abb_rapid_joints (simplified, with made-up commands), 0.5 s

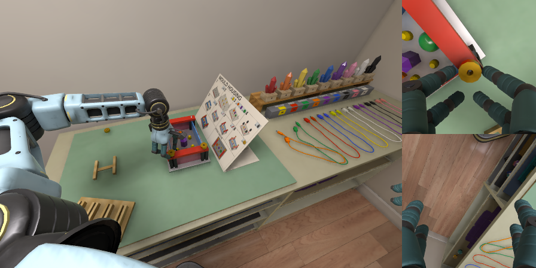R joints -25 119 31 107 116 -85 -46, 431 -339 274, 0 0 -100, 24 97 0, 112, tips 19 -66 131, 19 66 131, -19 66 131, -19 -66 131. L joints 101 76 -112 115 -92 79 -136, 417 333 117, 0 0 -100, -100 -9 0, 32, tips 19 24 131, 19 -24 131, -19 -14 128, -19 13 128. Torso joints 701. Base. Head 27 45. Camera 126 37 603, 63 32 -71, 45 -89 0
T_ROB_R: MoveAbsJ [-25.0,118.7,30.8,107.4,115.6,-85.0,-46.1], v10, fine, tool0;
T_ROB_R: g_MoveTo 111.7;
T_ROB_R: Set_thumb [18.6,-65.9,131.1];
T_ROB_R: Set_index [18.6,65.7,131.2];
T_ROB_R: Set_middle [-18.6,65.7,131.2];
T_ROB_R: Set_ring [-18.6,-65.7,131.2];
T_ROB_L: MoveAbsJ [101.4,75.8,-111.7,114.6,-92.3,79.1,-136.2], v10, fine, tool0;
T_ROB_L: g_MoveTo 31.7;
T_ROB_L: Set_thumb [18.9,23.8,131.3];
T_ROB_L: Set_index [18.6,-24.1,131.3];
T_ROB_L: Set_middle [-18.6,-13.7,128.0];
T_ROB_L: Set_ring [-18.6,13.4,128.1];
Set_torso [700.6];
Set_base [0.0,0.0,0.0];
Set_head [26.7,45.0];

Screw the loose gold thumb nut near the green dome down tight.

T_ROB_L: MoveAbsJ [99.0,77.3,-109.3,119.3,-93.6,79.9,-63.1], v40, fine, tool0;
T_ROB_L: g_MoveTo 31.2;
T_ROB_L: Set_thumb [19.0,23.5,131.2];
T_ROB_L: Set_index [18.6,-23.9,131.2];
T_ROB_L: Set_middle [-18.6,-23.2,131.2];
T_ROB_L: Set_ring [-18.6,22.5,130.5];
Set_base [0.1,-0.1,0.0];
